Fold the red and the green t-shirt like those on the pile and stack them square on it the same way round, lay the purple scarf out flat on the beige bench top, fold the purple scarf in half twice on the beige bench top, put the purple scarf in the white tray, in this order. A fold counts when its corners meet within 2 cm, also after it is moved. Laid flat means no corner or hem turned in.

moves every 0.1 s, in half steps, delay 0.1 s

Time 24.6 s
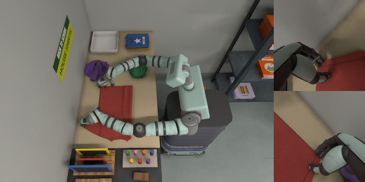C559 R429828458500600500400500500024t512521604i518558605m503558605e509803504 L409828380500600500600500500024t513479605i518442605m503442605e502785354

R503496499
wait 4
R503496499
hold
hold
R504496499
R504498499 L506498500
R503500499 L506502500
R503500499 L507504498
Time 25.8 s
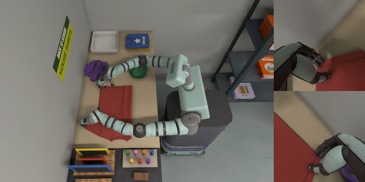C559 R429828458500600500400500500024t512521604i518558605m503558605e509803504 L409829380500600500600500500024t513479605i518442605m503442605e502785353

L507504498
R502500501
L504504499
R501500498 Lt500501500
R501502498
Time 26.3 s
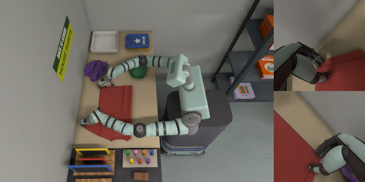C559 R429829458500600500400500500024t512521604i518558605m503558605e509803504 L409829380499600500600501500024t513479604i518442605m503442605e502786354

Rt501500500 Lm501500500
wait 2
Rt501501500i500498500m500499500 Lt500499500i500501500m500501500
Rt501505500i500495500m500496500 Lt500496500i500504500m499505500
Ri500495500
Ri500495500m500496500 Lt500496500i500504500m500505500
Rt500504500i500494500m500496500 Lt500496500i500504500m500505500
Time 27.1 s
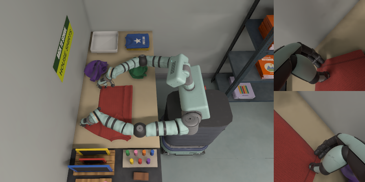C559 R429829457500600500400500500019t513523604i518554605m503555605e509803504 L409829380499600500600501500019t512477604i518445605m503446605e502786354

Rt500504500i500494500m500496500 Lt500496500i500504500m500505500
Rt500504500i500494500m500496500 L504502499t500496500i500504500m500505500
Rt500504500i500494500m500496500 Lt500495500i500504500m500505500
Rt500504500i500494499m500496500 Lt500495500i500504500m500505500
Rt500505500i500494499m500496500 L504504499t500495500i500504500m500505500
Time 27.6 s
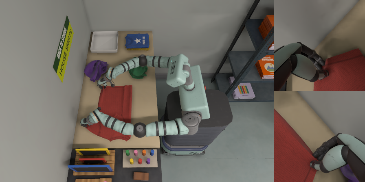C559 R429829457500600500400500500008t513528604i518547606m503549605e509803504 L409829380499600500600501500009t512473605i518450605m503453605e502786354

Rt500505500i500494499m500496500 Lt500495500i500504500m500505500
Rt500505500m500495500 Lt500494500i500504500m500505500
Rt500503499i500495498m500495500 Lt501494500i500505500m500505500
Rt500502499i500497499m500495500 Lt501493500i500505500m500504500
R502502501t500502499m500494499 Lt501495500i500506499
